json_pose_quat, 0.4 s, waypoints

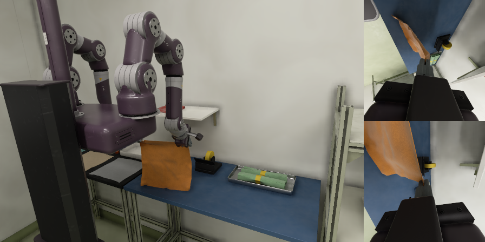R 420 -150 1065, 72 15 -68, 66 13 74, 2. L 358 101 1074, 39 -51 -76, 86 -8 50, 2. Base. Camera -502 -695 1480, 82 51 -27, 51 -86 -6
{"right": {"position": [0.420, -0.150, 1.065], "rotation": [0.254, 0.579, 0.709, 0.313], "gripper": 0.002}, "left": {"position": [0.358, 0.101, 1.074], "rotation": [0.344, 0.734, 0.586, -0.006], "gripper": 0.002}, "base": [0.000, 0.000, 0.000]}

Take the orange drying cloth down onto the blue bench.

{"right": {"position": [0.520, -0.129, 0.981], "rotation": [0.256, 0.578, 0.707, 0.317], "gripper": 0.001}, "left": {"position": [0.460, 0.124, 0.992], "rotation": [0.335, 0.810, 0.480, 0.040], "gripper": 0.000}}
